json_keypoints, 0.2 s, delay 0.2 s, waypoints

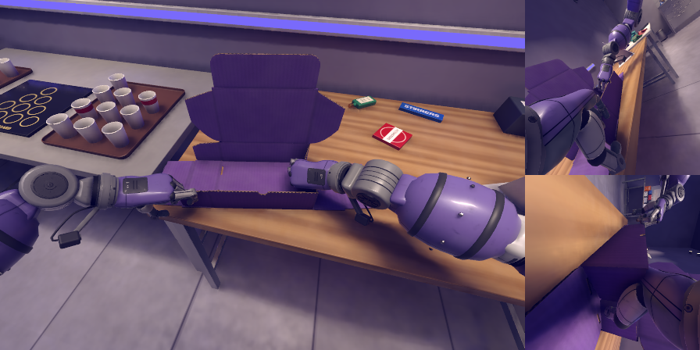R 576 -101 25, 79 -1 -61, 1 100 -1, 0, tips 16 37 122, 20 50 125, 5 47 125, -12 45 120. L 456 187 35, 23 -27 -93, -25 91 -33, 30, tips 16 -16 107, 16 -78 108, 6 -44 75, -10 -40 66. Base. Head 0 49. Camera 178 1 474, 65 0 -76, 0 -100 0
{"right": {"points": [481.4, -99.6, 98.5, 576.3, -111.1, 25.3, 576.5, -91.1, 25.2], "thumb": [16.0, 37.1, 121.6], "index": [20.2, 49.6, 124.6], "middle": [5.2, 47.2, 124.8], "ring": [-11.8, 45.3, 120.3]}, "left": {"points": [428.6, 219.5, 146.9, 450.0, 209.5, 26.6, 462.5, 163.8, 43.0], "thumb": [16.3, -15.6, 107.0], "index": [15.8, -78.0, 107.9], "middle": [6.3, -43.6, 74.8], "ring": [-10.1, -40.5, 65.9]}, "base": [0.0, 0.0, 0.000], "head": [0.001, 0.860]}

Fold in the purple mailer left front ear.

{"right": {"points": [476.5, -103.1, 77.7, 576.1, -113.8, 10.8, 576.2, -93.8, 10.8], "thumb": [19.4, 63.9, 108.9], "index": [19.3, 32.6, 116.0], "middle": [5.1, 38.2, 118.9], "ring": [-11.3, 42.9, 119.0]}, "left": {"points": [475.4, 229.6, 146.8, 496.5, 217.5, 26.6, 506.9, 171.0, 43.8], "thumb": [16.2, -15.6, 106.9], "index": [15.6, -78.5, 108.0], "middle": [6.1, -43.9, 74.3], "ring": [-10.0, -40.2, 66.6]}, "base": [-0.1, 0.4, 0.000], "head": [0.003, 0.860]}
